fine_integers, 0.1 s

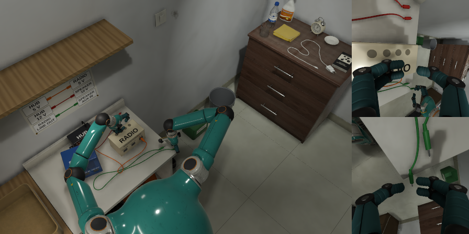R 386 -345 27, -4 -12 -99, 96 -28 0, 21, tips 0 -20 130, 12 18 131, -12 19 130. L 609 -150 169, 22 -54 -81, 15 -81 57, 22, tips 0 20 129, 12 -19 130, -12 -19 131. Base. Camera -381 193 1553, 50 -35 -80, -58 -82 0
38638,-34504,2747,24506,18412,-1553,2117,0,-1970,12959,1152,1835,13056,-1151,1878,13048,60876,-15049,16930,25205,2769,2262,2229,0,2017,12934,1151,-1905,13043,-1151,-1939,13104,0,0,0

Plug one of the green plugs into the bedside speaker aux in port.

38687,-34248,2343,24506,18745,-1080,2155,0,-1962,12961,1152,1846,13048,-1151,1937,13059,60874,-15052,16930,25204,2768,2263,2234,0,2037,12929,1152,-1904,13059,-1152,-1970,13112,3,0,1
